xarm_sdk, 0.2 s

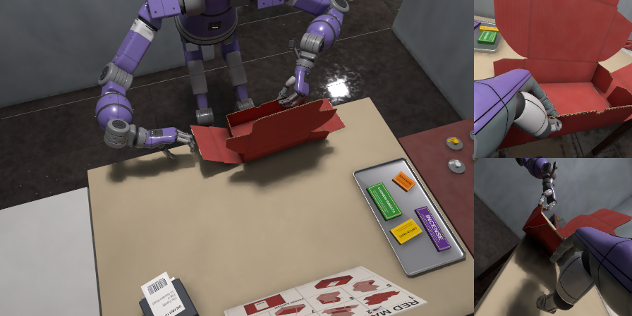R 555 -246 854, 26 42 -87, -7 91 41, 60, tips 15 9 124, 21 84 125, 4 84 125, -13 84 121. L 457 141 869, 1 -71 -71, -100 -7 5, 0, tips 15 -38 124, 17 -50 123, 3 -51 125, -12 -52 121. Base. Camera 1242 -225 1889, -50 12 -86, 27 96 -2
right.set_servo_cartesian([554.8, -246.3, 854.1, 154.6, 15.2, 177.1])
right.set_gripper_position(532)
right.move_thumb(15.1, 9.3, 124.3)
right.move_index(20.6, 84.4, 125.1)
right.move_middle(4.1, 84.5, 125.0)
right.move_ring(-12.7, 84.3, 121.2)
left.set_servo_cartesian([457.5, 141.5, 868.6, 175.6, -44.8, -82.6])
left.set_gripper_position(0)
left.move_thumb(14.7, -37.8, 123.6)
left.move_index(17.1, -49.8, 123.4)
left.move_middle(3.4, -51.0, 125.1)
left.move_ring(-12.5, -52.0, 120.9)
base.move(0.0, 0.0, 0.0)

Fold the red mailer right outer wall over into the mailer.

right.set_servo_cartesian([553.0, -210.9, 874.9, 148.4, 15.3, 175.0])
right.set_gripper_position(531)
right.move_thumb(15.4, 9.4, 124.3)
right.move_index(20.6, 84.5, 125.2)
right.move_middle(4.2, 84.6, 125.0)
right.move_ring(-12.6, 84.4, 121.2)
left.set_servo_cartesian([457.5, 142.1, 867.8, 175.5, -44.7, -82.5])
left.move_thumb(18.7, -65.6, 110.7)
left.move_index(19.2, -34.0, 115.7)
left.move_middle(5.1, -40.2, 119.3)
left.move_ring(-12.1, -49.5, 119.9)
